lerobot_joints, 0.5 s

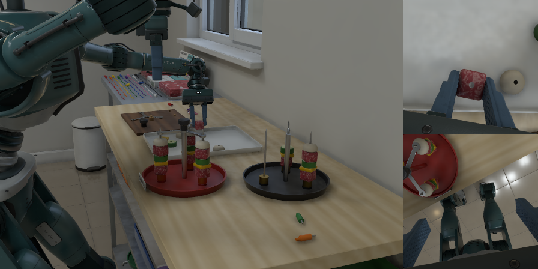R joints 117 29 -84 110 -61 98 -95, 346 -69 333, 0 0 -100, 0 -100 0, 110. L joints 57 63 -60 53 -74 87 -102, 477 486 51, 3 -46 -89, -100 -7 0, 30. Torso joints 385. Base. Camera 369 -1086 499, 7 95 -30, 100 -7 0
{"right_j1.pos": 116.5, "right_j2.pos": 28.9, "right_j3.pos": -84.5, "right_j4.pos": 110.2, "right_j5.pos": -61.5, "right_j6.pos": 98.5, "right_j7.pos": -95.4, "right_grip.pos": 100, "left_j1.pos": 57.2, "left_j2.pos": 62.9, "left_j3.pos": -60.1, "left_j4.pos": 52.8, "left_j5.pos": -74.1, "left_j6.pos": 86.8, "left_j7.pos": -101.9, "left_grip.pos": 27, "t1.pos": 385.1, "forward.pos": 0.0, "left.pos": 0.0, "turn_left.pos": 0.0}

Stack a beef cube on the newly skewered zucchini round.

{"right_j1.pos": 116.5, "right_j2.pos": 28.9, "right_j3.pos": -84.5, "right_j4.pos": 110.2, "right_j5.pos": -61.5, "right_j6.pos": 98.5, "right_j7.pos": -95.4, "right_grip.pos": 100, "left_j1.pos": 61.3, "left_j2.pos": 62.6, "left_j3.pos": -59.3, "left_j4.pos": 68.4, "left_j5.pos": -77.3, "left_j6.pos": 81.4, "left_j7.pos": -73.4, "left_grip.pos": 25, "t1.pos": 385.1, "forward.pos": 0.0, "left.pos": -0.1, "turn_left.pos": 0.0}
